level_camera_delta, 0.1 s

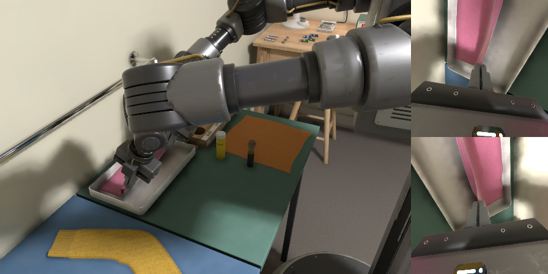R -128 633 891, -38 91 18, -81 -42 41, 2. L -214 635 717, -37 91 19, 82 42 -40, 2. Base. Camera 685, -1 56 83, 100 1 0

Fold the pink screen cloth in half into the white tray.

R520518491498500494503 L520517490498500496498 B500500500
